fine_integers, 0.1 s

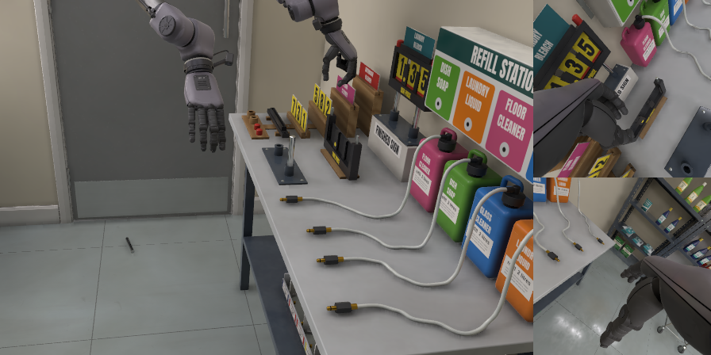R 616 91 984, 0 0 -100, 100 0 0, 96, tips 15 -12 123, 26 105 124, 5 106 125, -16 106 122, -40 102 103. L 352 520 1020, -16 -17 -97, -50 -83 23, 27, tips 15 -26 124, 22 -68 125, 5 -68 125, -11 -40 66, -27 -37 59. Base. Camera 1719 -195 1453, -83 32 -45, 33 94 6
61594,9097,98376,-22207,-22219,-15,9600,1501,-1203,12307,2592,10541,12444,500,10632,12533,-1610,10617,12174,-3972,10201,10319,35203,52037,101972,28164,-7936,-1550,2719,1504,-2559,12422,2233,-6773,12523,500,-6782,12487,-1134,-4049,6590,-2698,-3732,5942,0,0,0

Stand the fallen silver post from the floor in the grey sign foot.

61591,9102,98378,-22212,-22217,-11,9600,1499,-1201,12307,2592,10539,12445,500,10631,12533,-1610,10615,12175,-3972,10200,10320,32625,57132,102890,27881,-7577,-1907,2725,1513,-2552,12394,2262,-6801,12510,500,-6705,12485,-1136,-4049,6600,-2713,-3769,5922,13,-17,2
